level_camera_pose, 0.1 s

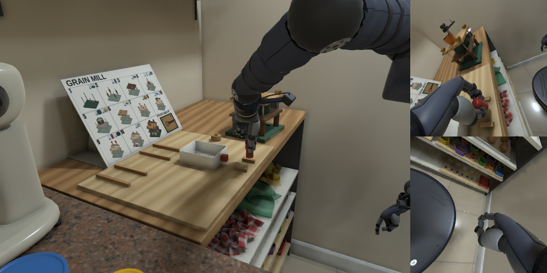R 780 821 1004, 24 93 -28, -60 37 71, 0, tips 32 78 95, 29 110 121, 5 40 64, -10 37 59, -22 37 54. L 128 335 792, 0 100 0, -16 0 -99, 14, tips 16 -32 124, 23 -60 125, 6 -62 125, -10 -41 57, -22 -42 52. Camera 1308, 0 35 94, 100 1 0
R695705501524593472440537571000t500500500i500500500m500500500r500500500l500500500 L532584448500600500484500401014t500500500i500500500m500500500r500500500l500500500

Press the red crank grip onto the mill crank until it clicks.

Rt501500500 L532580448500600500484500401000t499488496i499505498m500508497r499499499l500500499
